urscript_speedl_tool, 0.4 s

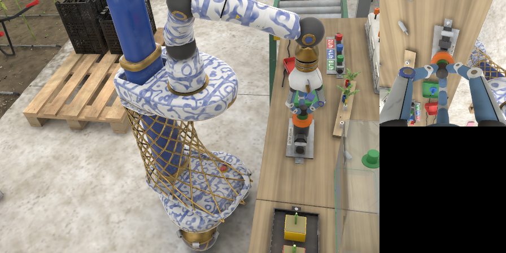R 221 756 827, 0 100 0, -83 0 57, 19, tips 0 -19 145, 15 8 144, -14 8 144. Base. Camera 886, -10 68 72, 99 15 0

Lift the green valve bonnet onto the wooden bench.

speedl(in_tool([0.011, -0.003, -0.062, 0.00, 0.00, 0.01]), a=5)
rq_move(248)
set_thumb([0.000, 0.000, 0.000])
set_index([0.000, 0.000, 0.000])
set_middle([0.000, 0.000, 0.000])
set_base([0.000, 0.000, 0.000])
